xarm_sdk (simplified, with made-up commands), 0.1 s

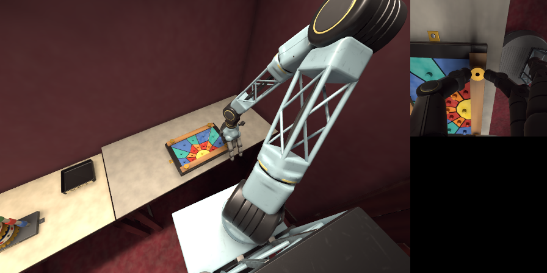R 462 -173 924, 1 0 -100, -100 -9 -1, 22, tips 0 -26 175, 30 98 175, 0 19 177, -30 98 175. Base. Head -24 52. Camera 9 173 1705, 57 -25 -79, -40 -92 0
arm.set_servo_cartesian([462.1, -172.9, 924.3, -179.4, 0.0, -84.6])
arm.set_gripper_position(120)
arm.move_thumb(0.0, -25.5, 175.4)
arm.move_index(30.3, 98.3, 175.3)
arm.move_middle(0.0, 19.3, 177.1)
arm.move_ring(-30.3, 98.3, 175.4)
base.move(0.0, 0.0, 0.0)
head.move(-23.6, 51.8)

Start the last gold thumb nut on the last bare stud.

arm.set_servo_cartesian([462.2, -173.0, 922.2, -179.4, -0.1, -84.7])
arm.set_gripper_position(39)
arm.move_thumb(0.0, -6.1, 168.6)
arm.move_index(30.3, 98.2, 175.4)
arm.move_middle(0.0, -7.7, 165.1)
arm.move_ring(-30.3, 98.2, 175.5)
